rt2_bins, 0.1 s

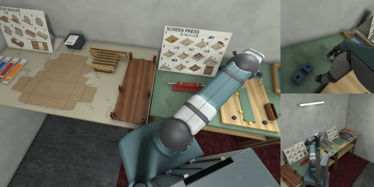R 357 -718 32, 35 -3 -94, -9 -100 0, 45, tips 15 6 124, 15 88 125, 6 44 74. Base. Camera 2 149 766, 47 -18 -87, -35 -94 0

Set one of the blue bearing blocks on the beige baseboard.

0 130 133 130 127 119 122 134 128 128 128 128 128 128 128 128 128 128 128 128
